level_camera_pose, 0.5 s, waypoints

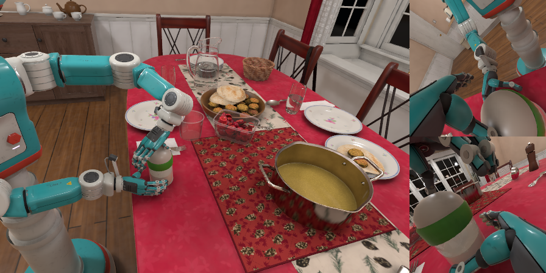R -107 494 489, 61 17 77, 79 0 -62, 63, tips 10 -13 78, 14 75 79, 3 76 80, -8 76 77, -19 74 64. L -112 424 484, -1 100 2, 71 0 70, 63, tips 10 20 74, 14 -81 75, 3 -81 76, -9 -81 74, -19 -78 60. Camera 1298, 4 58 81, 100 -7 0
R473624372561517577579500438063t500500500i500500500m500500500r500500500l500500500 L472606371499600502571500570063t500500500i500500500m500500500r500500500l500500500

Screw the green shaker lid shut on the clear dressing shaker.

Ri500500499r500500499l501499500 L472603371498600501570500572063t502495503i500500499r500499501
